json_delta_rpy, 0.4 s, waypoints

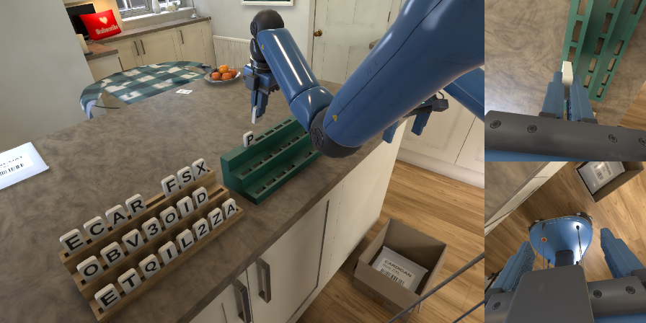R 446 -121 115, 4 1 -100, 0 -100 -1, 94. L 610 261 210, 17 9 -98, -88 -43 -19, 11. Base. Camera -85 509 549, 79 -21 -57, -31 -95 -8

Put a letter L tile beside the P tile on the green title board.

{"right": {"position": {"x": 0.0, "y": 0.6, "z": 0.1}}, "left": {"position": {"x": 5.3, "y": -4.2, "z": -7.1}, "rotation": {"roll": -1.6, "pitch": 2.5, "yaw": 0.0}, "grip": 0.00}}
